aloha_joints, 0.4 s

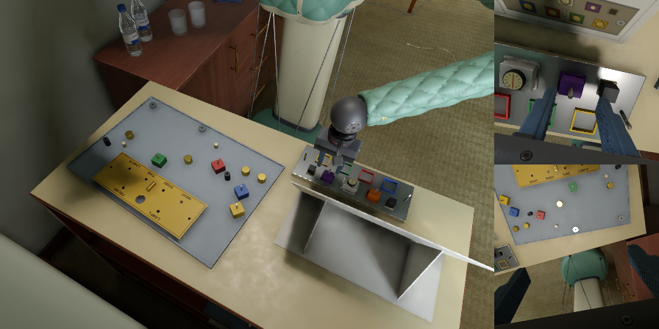R joints 115 35 -93 100 -68 97 -114, 735 -80 1365, 0 0 -100, 0 -100 0, 110. L joints 94 69 -118 121 78 -68 57, 607 387 907, 1 0 -100, 6 -100 0, 45. Torso joints 759. Camera 1184 457 1660, -49 -30 -82, -53 85 1
[1.648, 1.209, -2.062, 2.116, 1.353, -1.192, 1.003, 0.41, 2.009, 0.608, -1.630, 1.751, -1.189, 1.691, -1.986, 1.00, 0.759]

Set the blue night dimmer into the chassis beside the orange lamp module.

[1.653, 1.133, -2.023, 2.117, 1.387, -1.229, 0.964, 0.41, 2.008, 0.608, -1.630, 1.750, -1.189, 1.691, -1.986, 1.00, 0.760]
